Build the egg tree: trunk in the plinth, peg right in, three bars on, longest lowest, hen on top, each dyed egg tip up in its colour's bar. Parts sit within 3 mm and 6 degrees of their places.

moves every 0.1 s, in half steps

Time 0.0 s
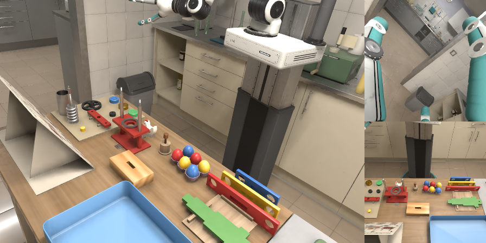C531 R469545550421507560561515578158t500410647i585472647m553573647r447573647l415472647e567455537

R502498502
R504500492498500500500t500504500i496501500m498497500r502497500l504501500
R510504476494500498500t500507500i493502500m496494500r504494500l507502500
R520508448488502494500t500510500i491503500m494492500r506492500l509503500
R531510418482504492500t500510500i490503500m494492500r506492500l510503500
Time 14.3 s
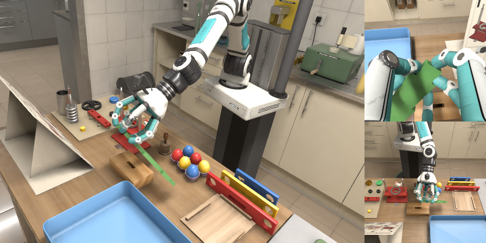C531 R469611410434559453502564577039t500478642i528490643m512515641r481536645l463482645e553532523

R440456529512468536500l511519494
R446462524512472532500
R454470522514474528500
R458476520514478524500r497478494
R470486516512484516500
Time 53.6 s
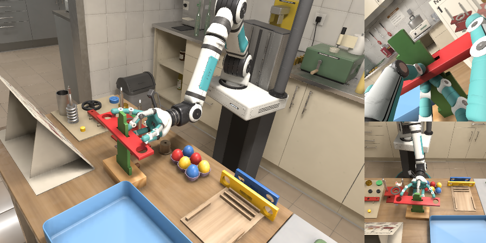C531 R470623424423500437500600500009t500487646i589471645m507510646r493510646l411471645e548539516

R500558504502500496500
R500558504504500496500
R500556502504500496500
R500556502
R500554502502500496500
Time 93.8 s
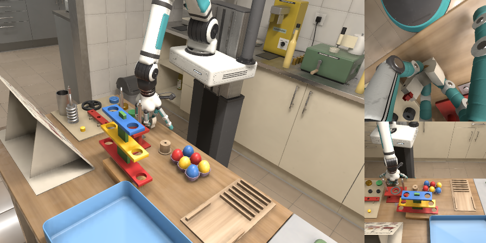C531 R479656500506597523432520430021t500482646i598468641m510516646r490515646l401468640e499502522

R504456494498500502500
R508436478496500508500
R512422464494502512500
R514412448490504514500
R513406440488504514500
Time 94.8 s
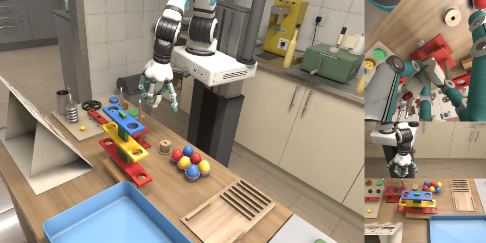C531 R484613472484598506425491435021t500481646i593470643m510515646r490515646l404469642e521487542

R495434432486506512500i497501501m499493497r501491496
R489440426486506512500
R485446420486504512500
R477452412486502512500
R469456408486500514500
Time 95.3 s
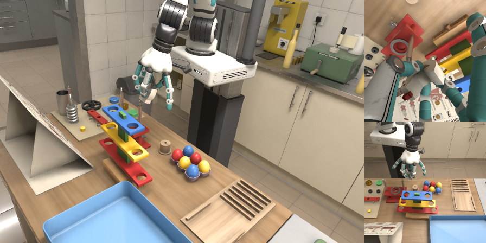C531 R479599449473596495424475440021t500481646i590471644m510515646r489515646l404469642e522488539

R463462402484498516500
R461466402484498516500t500510495i499500501m500492497r500491496
R463474414486498514500
R469484430490498512500
R480494454492498508500
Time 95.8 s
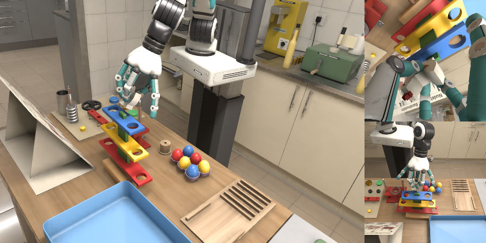C531 R469592426461591485429460442021t500481646i589471645m510515646r489514646l404469642e519493527

R488500474
R494500492
hold
R502498504498500502500
Rm501493498r500491497
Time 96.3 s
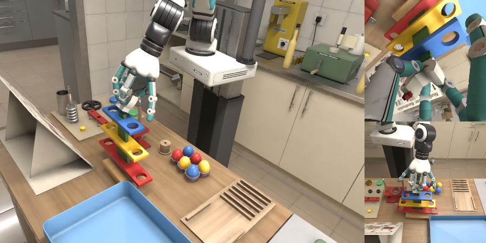C531 R468593423460590483430458443021t500481646i589471645m510515646r489514646l404469642e518495525

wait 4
R500496504
hold
hold
hold
R502498504
Re500496496
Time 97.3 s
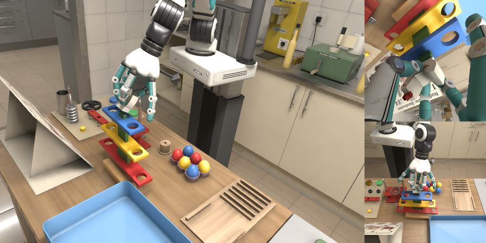C531 R468593423460590483430458443021t500481646i589471645m511515646r489514646l404469642e518495525

Re498490492
Rm502492497r499491496e498486490
R500500504e498482488
Re496478486
Re496476484
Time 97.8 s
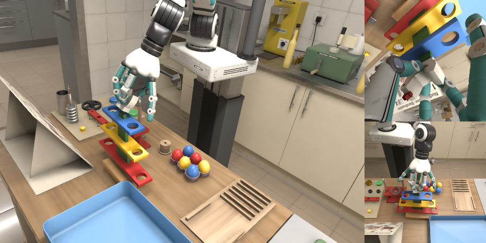C531 R468592423460590483430458443021t500481646i589471645m511515646r489514646l404469642e518490523

Re496474482
Re496472482
Re496472482
Re496474482
Re496474482
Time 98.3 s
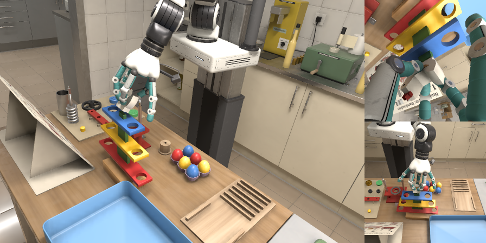C531 R468593423460590483430458443021t500481646i589471645m511515646r489514646l404469642e517483519

Re496474480
Re496476482
Re496480484
R500496502e498484488
Re498488490
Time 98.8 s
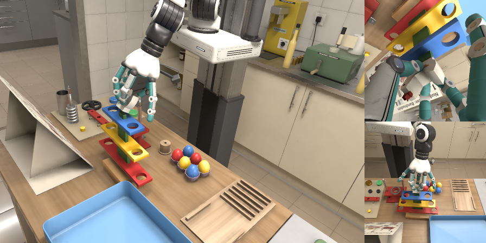C531 R468593423460590483430458443021t500481646i589471645m511515646r489514646l404469642e516476515

hold
R502496504
hold
hold
hold
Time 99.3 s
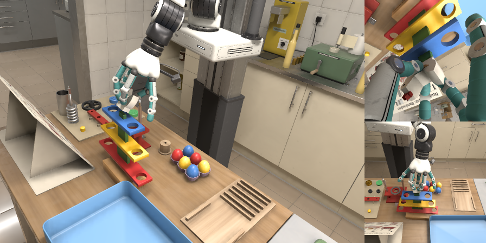C531 R469592423460590483430458443021t500481646i589471645m511515646r489514646l404469642e515476514

R498500502504498496500
R496502502508498490500
R496504502512500486500
R498506502514498484500
R500508500510498488500
